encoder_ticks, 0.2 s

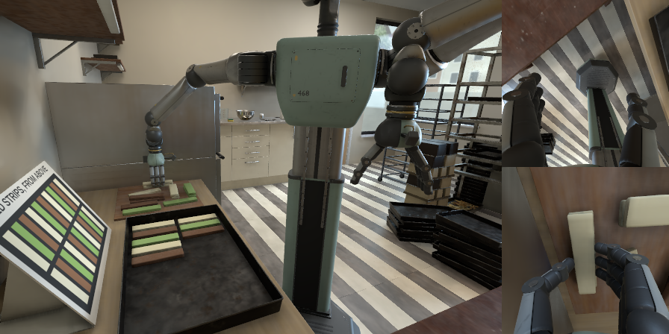R joints 86 123 -138 69 -41 18 7, -64 -759 39, 0 0 -100, 81 59 0, 30, tips 0 -26 145, 23 22 146, 0 22 146, -23 22 146. L joints 127 38 -124 139 -62 11 -85, 360 173 276, 0 0 -100, 0 -100 0, 126, tips 0 76 145, 23 -74 147, 0 -74 147, -23 -74 147. Torso joints 834. Base. Camera 1014 14 472, -93 -25 -27, -27 96 2
3031,3448,477,2829,1580,2255,2126,30,0,-26,145,23,22,146,0,22,146,-23,22,146,3488,2480,632,3635,1339,2173,1086,126,0,76,145,23,-74,147,0,-74,147,-23,-74,147,834,0,0,2048

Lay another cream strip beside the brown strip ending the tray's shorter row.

2999,3460,515,2860,1569,2247,2132,15,0,-22,144,23,20,146,0,20,146,-23,20,146,3488,2481,631,3635,1339,2172,1085,126,0,76,145,23,-74,147,0,-74,147,-23,-74,147,834,0,0,2048
